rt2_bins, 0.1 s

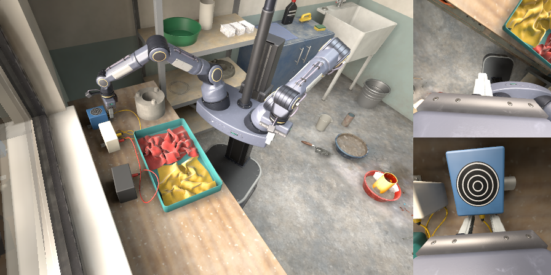R 487 -550 51, 7 -3 -100, -42 -91 0, 35. L 336 273 287, 0 0 -100, 0 -100 0, 0. Base. Camera 1068 400 1042, -58 -33 -75, -57 82 8

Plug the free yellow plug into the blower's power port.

0 128 128 131 128 128 128 173 128 128 128 128 128 128 255 128 128 128
